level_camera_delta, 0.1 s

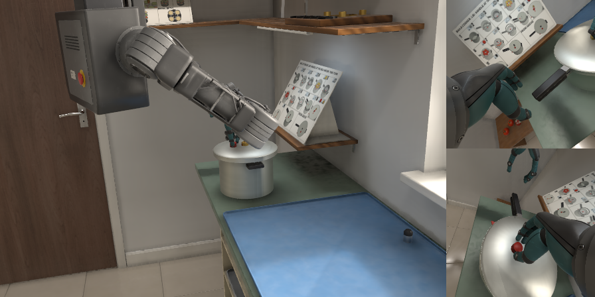R 11 486 1593, 0 100 0, 28 0 96, 26, tips 13 25 124, 24 66 125, 6 66 124, -10 43 56. L -36 442 1866, 1 100 1, -100 1 -4, 60, tips 15 -9 124, 21 -84 125, 4 -84 125, -12 -85 122. Base. Camera 687, -2 31 95, 100 6 0

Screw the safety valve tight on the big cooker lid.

R501499500500462500503t500499500i500502500m500502500r500500500 L500500500500500500499t500500500i500499500m500500500r500500499 B500500500
